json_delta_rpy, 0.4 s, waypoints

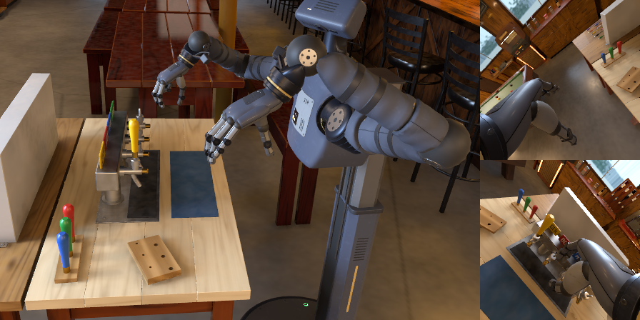R 475 -302 338, 0 0 -100, 97 25 0, 47, tips 15 16 124, 24 78 125, 6 77 125, -10 40 66, -21 39 59. L 403 440 528, 0 0 -100, -100 0 0, 96, tips 15 12 123, 21 -106 124, 4 -106 125, -13 -107 122, -28 -104 102. Base. Camera 609 1285 969, -21 -86 -47, -98 20 6

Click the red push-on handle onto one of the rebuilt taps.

{"right": {"position": {"x": -13.0, "y": 139.4, "z": -33.4}, "rotation": {"roll": 0.0, "pitch": -0.1, "yaw": 7.2}, "thumb": {"thumb_x": 0.1, "thumb_y": -0.2, "thumb_z": 0.0}, "index": {"index_x": 0.0, "index_y": 0.2, "index_z": 0.0}, "middle": {"middle_x": 0.0, "middle_y": -0.1, "middle_z": 0.0}, "ring": {"ring_x": 0.0, "ring_y": 0.0, "ring_z": 0.1}, "little": {"little_x": 0.2, "little_y": 0.0, "little_z": 0.0}}, "left": {"position": {"x": -0.2, "y": 0.0, "z": 0.1}}, "base": {"forward": -0.1, "left": 0.0, "turn_left": 0.0}}
